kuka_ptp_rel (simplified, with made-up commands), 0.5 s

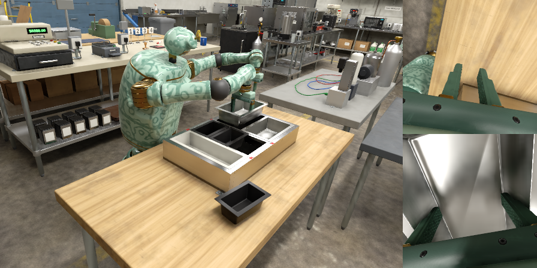R joints 117 -9 -90 74 -117 111 -21, 493 119 894, 0 0 -100, -92 39 0, 99. L joints 116 75 -85 104 -131 129 56, 494 426 918, 0 0 -100, 96 -29 0, 27. Torso joints 165. Base. Camera 680 -1233 1431, -25 86 -45, 95 31 6

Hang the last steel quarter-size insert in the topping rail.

R: PTP_REL {A1 -3.71, A2 -0.67, A3 -2.30, A4 -0.19, A5 -1.50, A6 -3.04, A7 1.15}
R: GRIP(103.6)
